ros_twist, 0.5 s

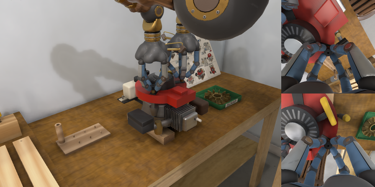R 582 -94 984, 0 0 -100, -54 -84 0, 24, tips 0 -22 180, 22 0 179, 0 22 179, -23 0 179. L 556 68 982, 0 0 -100, -98 -22 0, 24, tips 0 22 179, 22 0 179, 0 -22 179, -22 0 179. Base. Camera -173 508 1373, 79 -41 -45, -48 -88 -4

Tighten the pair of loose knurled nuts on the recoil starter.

right_twist: {linear: {x: 0.002, y: 0.001, z: 0.000}, angular: {x: -0.01, y: 0.00, z: -1.62}}
right_gripper: {position: 0.005}
right_thumb: {thumb_x: 0.000, thumb_y: 0.049, thumb_z: -0.035}
right_index: {index_x: -0.074, index_y: -0.001, index_z: -0.050}
right_middle: {middle_x: 0.001, middle_y: -0.075, middle_z: -0.051}
right_ring: {ring_x: 0.071, ring_y: -0.001, ring_z: -0.049}
left_twist: {linear: {x: -0.001, y: 0.001, z: -0.001}, angular: {x: 0.00, y: 0.01, z: -1.63}}
left_gripper: {position: 0.005}
left_thumb: {thumb_x: 0.000, thumb_y: -0.043, thumb_z: -0.030}
left_index: {index_x: -0.066, index_y: 0.002, index_z: -0.046}
left_middle: {middle_x: 0.001, middle_y: 0.066, middle_z: -0.047}
left_ring: {ring_x: 0.068, ring_y: 0.000, ring_z: -0.047}
cmd_vel: {linear: {x: 0.000, y: 0.000}, angular: {z: 0.000}}
